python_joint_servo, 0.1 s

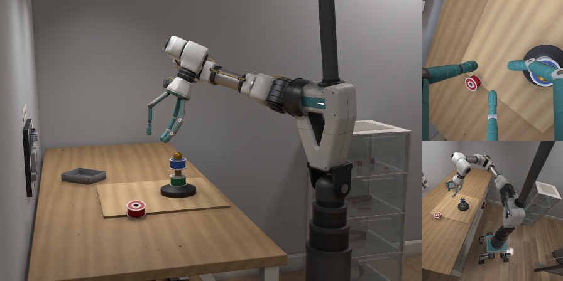R joints 124 62 -94 117 -94 91 71, 537 -250 218, 43 -9 -90, -85 29 -44, 55, tips 0 -34 200, 29 17 200, -29 17 200. Torso joints 262. Base. Camera 1322 1380 538, -51 -84 -18, -86 52 -1
arm.servo_j([2.170, 1.088, -1.648, 2.039, -1.633, 1.597, 1.240])
arm.gripper.move(0.055)
arm.move_thumb(0.000, -0.034, 0.200)
arm.move_index(0.029, 0.017, 0.200)
arm.move_middle(-0.029, 0.017, 0.200)
torso.move(0.262)
base.move(0.000, 0.000, 0.000)

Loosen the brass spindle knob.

arm.servo_j([2.184, 1.090, -1.676, 2.011, -1.547, 1.641, 1.605])
arm.move_index(0.030, 0.017, 0.200)
arm.move_middle(-0.030, 0.017, 0.200)
